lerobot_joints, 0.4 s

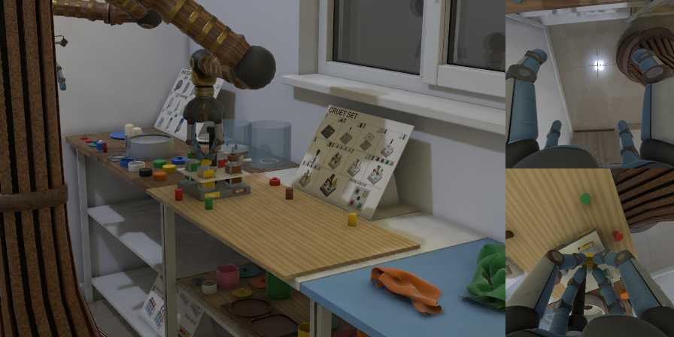R joints 36 54 -111 115 49 -89 -21, 453 -7 152, 1 0 -100, -30 95 0, 23, tips 0 -22 179, 22 -1 179, -1 21 178, -22 -1 178. L joints 20 68 101 130 -66 -96 -20, 110 655 309, 0 0 -100, 66 -75 0, 195, tips 0 110 179, 110 0 179, 0 -110 179, -110 0 179. Torso joints 561. Base. Camera -548 -2062 698, 48 84 -25, 87 -49 0
{"right_j1.pos": 36.1, "right_j2.pos": 54.3, "right_j3.pos": -110.6, "right_j4.pos": 115.3, "right_j5.pos": 49.0, "right_j6.pos": -89.3, "right_j7.pos": -21.3, "right_grip.pos": 12, "right_thumb_x.pos": 0.0, "right_thumb_y.pos": -22.0, "right_thumb_z.pos": 179.0, "right_index_x.pos": 22.1, "right_index_y.pos": -0.6, "right_index_z.pos": 178.8, "right_middle_x.pos": -0.5, "right_middle_y.pos": 20.8, "right_middle_z.pos": 178.3, "right_ring_x.pos": -21.6, "right_ring_y.pos": -0.6, "right_ring_z.pos": 178.4, "left_j1.pos": 20.4, "left_j2.pos": 67.9, "left_j3.pos": 100.8, "left_j4.pos": 130.4, "left_j5.pos": -66.0, "left_j6.pos": -96.4, "left_j7.pos": -20.4, "left_grip.pos": 100, "left_thumb_x.pos": 0.0, "left_thumb_y.pos": 109.7, "left_thumb_z.pos": 178.9, "left_index_x.pos": 109.7, "left_index_y.pos": 0.0, "left_index_z.pos": 178.9, "left_middle_x.pos": 0.0, "left_middle_y.pos": -109.8, "left_middle_z.pos": 178.8, "left_ring_x.pos": -109.8, "left_ring_y.pos": 0.0, "left_ring_z.pos": 178.8, "t1.pos": 561.1, "forward.pos": 0.0, "left.pos": 0.0, "turn_left.pos": 0.0}

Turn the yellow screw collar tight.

{"right_j1.pos": 39.4, "right_j2.pos": 46.9, "right_j3.pos": -107.6, "right_j4.pos": 115.1, "right_j5.pos": 44.0, "right_j6.pos": -95.0, "right_j7.pos": 1.1, "right_grip.pos": 13, "right_thumb_x.pos": 0.0, "right_thumb_y.pos": -21.8, "right_thumb_z.pos": 178.3, "right_index_x.pos": 21.5, "right_index_y.pos": -0.2, "right_index_z.pos": 178.6, "right_middle_x.pos": 0.5, "right_middle_y.pos": 22.7, "right_middle_z.pos": 178.5, "right_ring_x.pos": -22.3, "right_ring_y.pos": 0.3, "right_ring_z.pos": 178.7, "left_j1.pos": 20.4, "left_j2.pos": 67.9, "left_j3.pos": 100.7, "left_j4.pos": 130.4, "left_j5.pos": -66.1, "left_j6.pos": -96.4, "left_j7.pos": -20.4, "left_grip.pos": 100, "left_thumb_x.pos": 0.0, "left_thumb_y.pos": 109.7, "left_thumb_z.pos": 178.9, "left_index_x.pos": 109.7, "left_index_y.pos": 0.0, "left_index_z.pos": 178.9, "left_middle_x.pos": 0.0, "left_middle_y.pos": -109.8, "left_middle_z.pos": 178.8, "left_ring_x.pos": -109.8, "left_ring_y.pos": 0.0, "left_ring_z.pos": 178.8, "t1.pos": 560.6, "forward.pos": 0.0, "left.pos": 0.0, "turn_left.pos": 0.0}
